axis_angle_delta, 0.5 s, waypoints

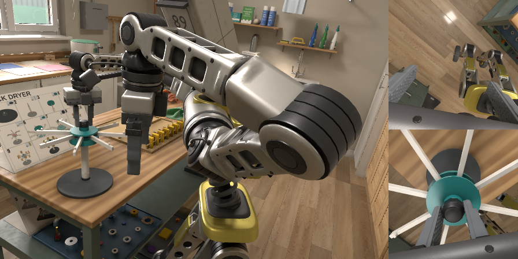R 448 -174 248, 0 0 -100, -84 -55 0, 33. L 199 276 387, 0 0 -100, 0 -100 0, 110. Base. Camera 141 748 631, -8 -93 -37, -99 4 11

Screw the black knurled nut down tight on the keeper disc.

right position: 0.1 0.0 0.0; rotation: 0.00 0.01 -1.00 1.0; gripper: 4.5
left position: 0.0 0.0 0.0
base: 0.0 0.0 0.0
